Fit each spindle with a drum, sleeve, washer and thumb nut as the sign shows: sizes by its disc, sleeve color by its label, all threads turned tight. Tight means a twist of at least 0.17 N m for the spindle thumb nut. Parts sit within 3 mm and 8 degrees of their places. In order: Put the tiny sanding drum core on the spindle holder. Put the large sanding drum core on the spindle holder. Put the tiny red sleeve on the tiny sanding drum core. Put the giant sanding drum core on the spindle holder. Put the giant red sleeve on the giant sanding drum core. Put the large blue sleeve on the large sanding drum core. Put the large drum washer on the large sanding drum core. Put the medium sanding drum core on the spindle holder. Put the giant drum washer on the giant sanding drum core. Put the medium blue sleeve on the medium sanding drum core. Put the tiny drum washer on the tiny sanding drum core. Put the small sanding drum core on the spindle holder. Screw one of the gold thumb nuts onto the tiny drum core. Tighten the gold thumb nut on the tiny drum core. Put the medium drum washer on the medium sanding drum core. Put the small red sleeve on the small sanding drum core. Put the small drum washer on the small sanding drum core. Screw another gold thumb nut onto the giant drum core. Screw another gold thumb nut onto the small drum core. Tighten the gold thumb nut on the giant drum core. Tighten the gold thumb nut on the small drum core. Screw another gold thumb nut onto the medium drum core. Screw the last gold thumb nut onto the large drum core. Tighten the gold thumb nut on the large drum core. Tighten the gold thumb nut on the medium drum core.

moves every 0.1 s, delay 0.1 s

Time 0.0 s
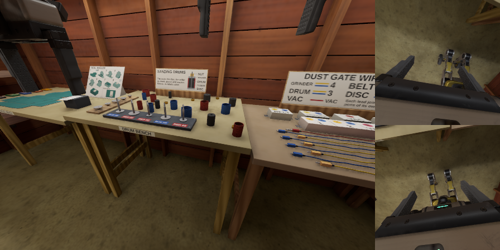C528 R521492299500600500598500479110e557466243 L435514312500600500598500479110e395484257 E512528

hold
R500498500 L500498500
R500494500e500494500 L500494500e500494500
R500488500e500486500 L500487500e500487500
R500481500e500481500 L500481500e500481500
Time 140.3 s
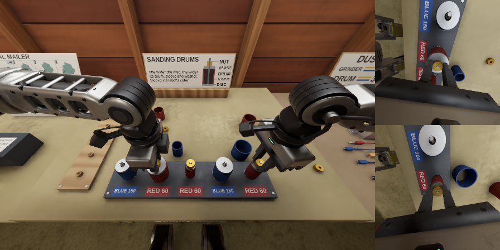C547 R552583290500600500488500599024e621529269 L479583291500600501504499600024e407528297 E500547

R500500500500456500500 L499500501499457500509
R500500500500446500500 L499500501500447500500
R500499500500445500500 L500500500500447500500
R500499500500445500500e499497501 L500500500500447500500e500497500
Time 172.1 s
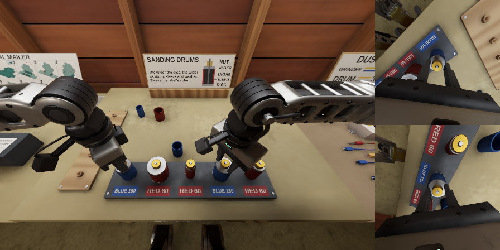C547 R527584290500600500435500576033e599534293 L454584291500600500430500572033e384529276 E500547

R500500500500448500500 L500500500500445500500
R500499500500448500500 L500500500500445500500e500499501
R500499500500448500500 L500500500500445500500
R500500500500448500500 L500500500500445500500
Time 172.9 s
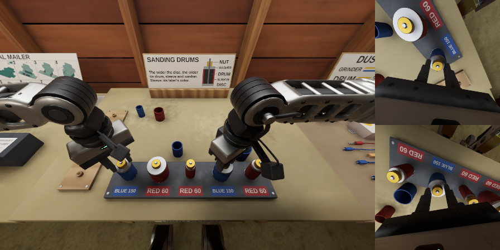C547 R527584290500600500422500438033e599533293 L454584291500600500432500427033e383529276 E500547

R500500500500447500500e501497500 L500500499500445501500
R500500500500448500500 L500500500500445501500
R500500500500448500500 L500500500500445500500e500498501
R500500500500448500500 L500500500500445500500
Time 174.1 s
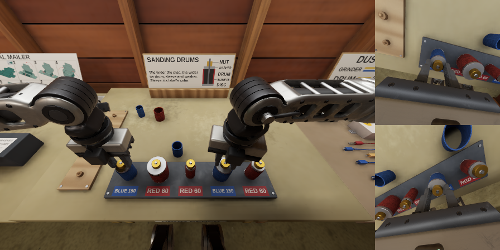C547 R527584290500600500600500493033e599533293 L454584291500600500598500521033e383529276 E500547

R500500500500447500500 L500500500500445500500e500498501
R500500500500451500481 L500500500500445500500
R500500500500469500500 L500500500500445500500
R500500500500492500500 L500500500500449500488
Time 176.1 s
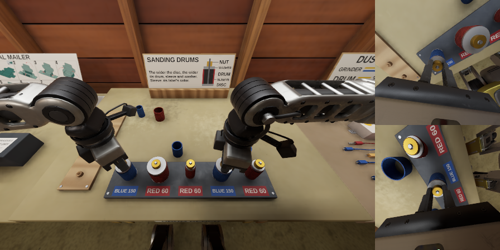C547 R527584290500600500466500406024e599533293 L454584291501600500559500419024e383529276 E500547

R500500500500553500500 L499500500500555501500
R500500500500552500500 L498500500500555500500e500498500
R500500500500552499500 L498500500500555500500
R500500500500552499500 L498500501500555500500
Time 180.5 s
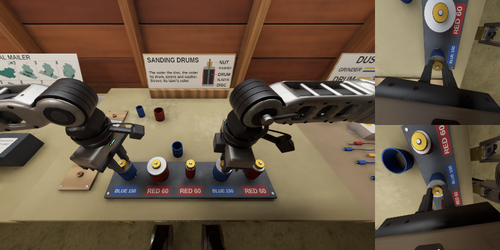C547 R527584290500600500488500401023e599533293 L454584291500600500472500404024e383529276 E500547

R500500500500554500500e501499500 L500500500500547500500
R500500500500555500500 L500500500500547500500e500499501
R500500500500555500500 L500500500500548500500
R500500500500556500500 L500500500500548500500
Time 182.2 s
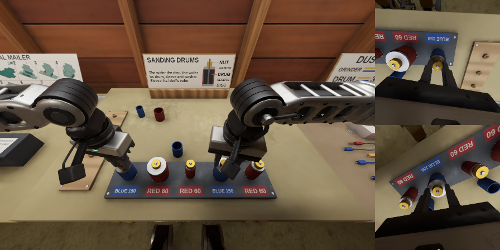C547 R527584290500600500403500524036e599534293 L454584291500600500402500520023e383529276 E500547

hold
hold
R500496501500500500505 L499500499500509500500
R500488504 L499500499500525500500
R500479509500500500514 L499500500500537501500
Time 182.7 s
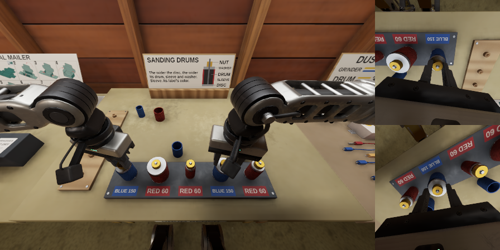C547 R527583291500600500403500524041e599534292 L454584291501600500404500528023e383529276 E500547

R501471515 L499500500500541501500
R501468518500500499511 L499500500500535500500
R501470517 L499500500500523500500
R501476513500500500504 L500500501500513500500
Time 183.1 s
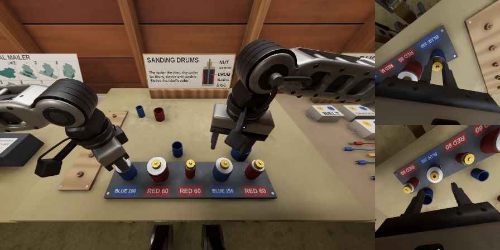C547 R528571297500600500403500524066e599528293 L454584291500600500431500572023e383529276 E500547

R501483509 L500500501500507500500
R500491505 L500500501500504500500
R500497502e501494499
Re501496499 Le500497500
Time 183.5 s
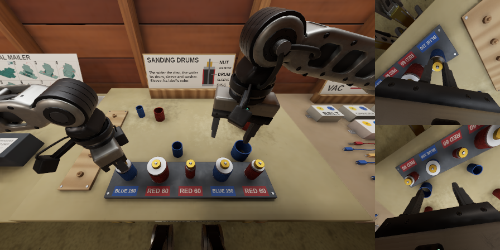C547 R528565300500600500403500524070e599523293 L454584291500600500437500578023e383530276 E500547

hold
hold
hold
R500500500
L500500501500501500512
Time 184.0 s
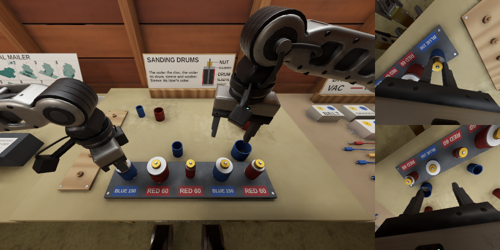C547 R528565300500600500403500524070e599523293 L454584291500600500437500578023e383529276 E500547

hold
hold
hold
L499499500500500500504
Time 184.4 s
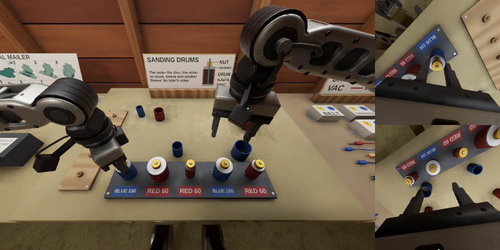C547 R528565300500600500403500524070e599523293 L454584291500600500438500578035e383529276 E500547

L496493501500496500500
L492485503500492500510
L486475506500485500500
L479467509500478500511
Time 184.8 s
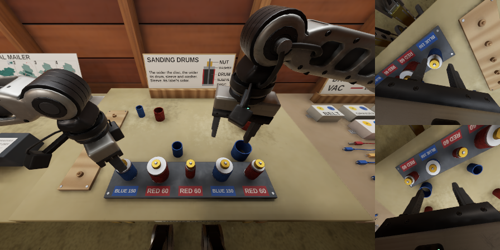C547 R528565300500600500403500524070e599523293 L452580292500600500432500573049e382527274 E500547

L475463510500474500500
L475463510500474500507
L478468510500477501500
L482474508500482501503
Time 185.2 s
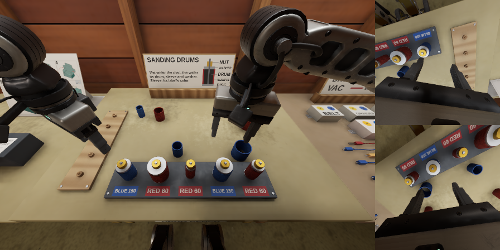C547 R528565300500600500403500524070e599523293 L441564296501600500410500543067e378523266 E500547

L488482505500488500500
L492488503500492500500
hold
hold
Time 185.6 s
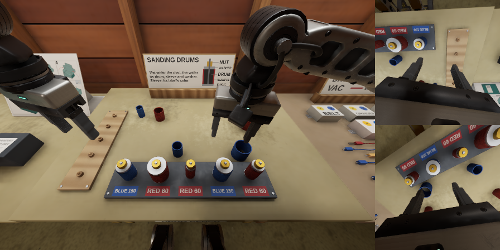C547 R528565300500600500403500524070e599523293 L437557299500600500404500527070e377521263 E500547

hold
L500500500
hold
L500500500500499500500
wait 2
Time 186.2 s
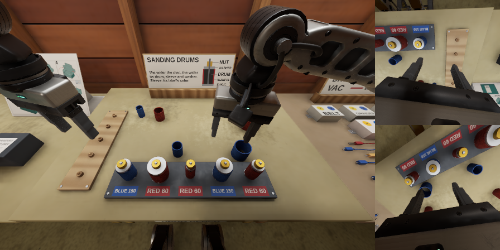C547 R528565300500600500403500524070e599523293 L437557299500600500404500526070e377521263 E500547

hold
hold
hold
hold
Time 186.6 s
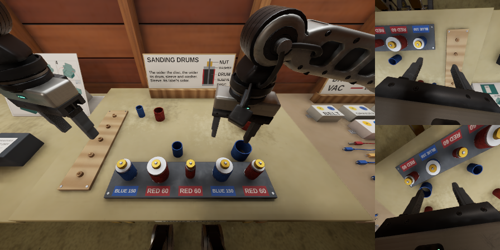C547 R528565300500600500403500524070e599523293 L437557299500600500404500526070e377521263 E500547

hold
hold
hold
hold
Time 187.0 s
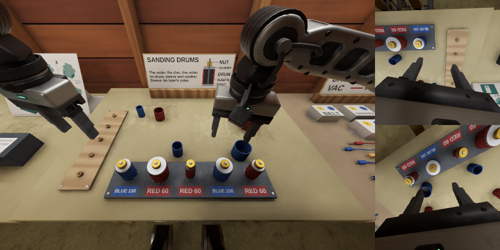C547 R528565300500600500403500524070e599523293 L437557299500600500404500526070e377521263 E500547

done
